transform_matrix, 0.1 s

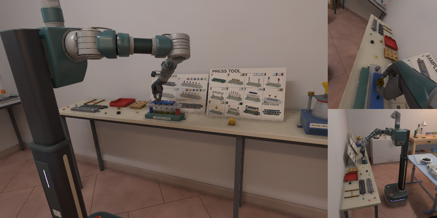R 539 -179 129, -1 -1 -100, 39 92 -1, 9, tips 16 30 124, 15 63 125, 7 44 63, -10 43 56, -22 42 51. Base. Camera -548 -750 457, 85 42 -31, 42 -91 -8
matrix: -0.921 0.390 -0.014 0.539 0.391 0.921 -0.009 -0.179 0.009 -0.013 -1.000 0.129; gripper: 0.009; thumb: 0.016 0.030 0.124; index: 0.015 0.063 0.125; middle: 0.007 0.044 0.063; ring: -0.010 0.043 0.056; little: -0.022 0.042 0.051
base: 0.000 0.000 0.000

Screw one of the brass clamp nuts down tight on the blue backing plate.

matrix: -0.777 0.629 -0.001 0.541 0.629 0.777 -0.010 -0.180 -0.006 -0.008 -1.000 0.128; gripper: 0.000; thumb: 0.019 0.044 0.120; index: 0.017 0.049 0.120; ring: -0.010 0.043 0.055; little: -0.021 0.041 0.052
